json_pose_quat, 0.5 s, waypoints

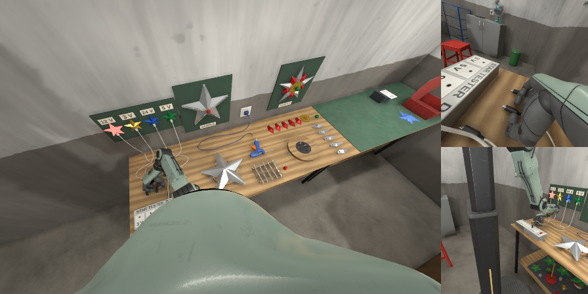R 464 333 2, -34 -5 -94, -14 99 0, 11, tips 22 35 129, 24 78 131, 8 52 89, -13 48 79. Base. Camera 100 -12 916, 56 -9 -83, -17 -99 0
{"arm": {"position": [0.464, 0.333, 0.002], "rotation": [0.172, 0.070, -0.983, 0.012], "gripper": 0.011, "thumb": [0.022, 0.035, 0.129], "index": [0.024, 0.078, 0.131], "middle": [0.008, 0.052, 0.089], "ring": [-0.013, 0.048, 0.079]}, "base": [0.000, 0.000, 0.000]}

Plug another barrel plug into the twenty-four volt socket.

{"arm": {"position": [0.463, 0.333, -0.005], "rotation": [0.172, 0.074, -0.982, 0.013], "thumb": [0.022, 0.034, 0.129]}}
